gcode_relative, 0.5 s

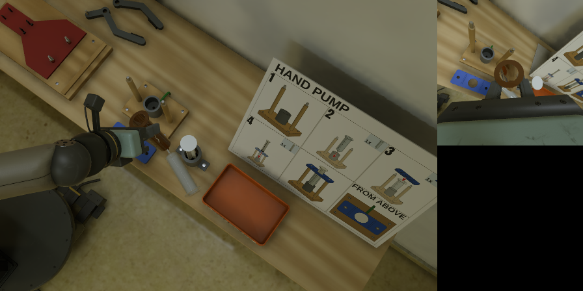R 507 -369 174, 65 -8 -76, 42 -80 44, 30. Camera 399 -632 1027, 19 14 -97, 59 -81 0

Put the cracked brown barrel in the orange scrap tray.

G91 G1 X-31.3 Y-106.1 Z-51.2 A-28.7 B21.8 C18.7 S0.0
